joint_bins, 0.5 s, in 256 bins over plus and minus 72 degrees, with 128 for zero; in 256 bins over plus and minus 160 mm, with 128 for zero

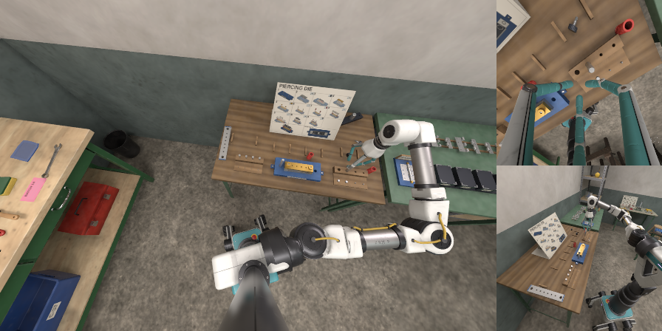R joints 92 107 -70 94 -87 105 -12, 316 -622 145, 0 1 -100, -100 1 0, 29, tips 0 -21 199, 18 10 200, -18 11 199. Torso joints 260. Base. Camera 132 -26 939, 36 -9 -93, -26 -97 -1

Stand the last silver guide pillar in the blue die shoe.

128 128 127 122 126 127 115 43 128 128 128 128 128 128 128 128 128 129 128 128 128
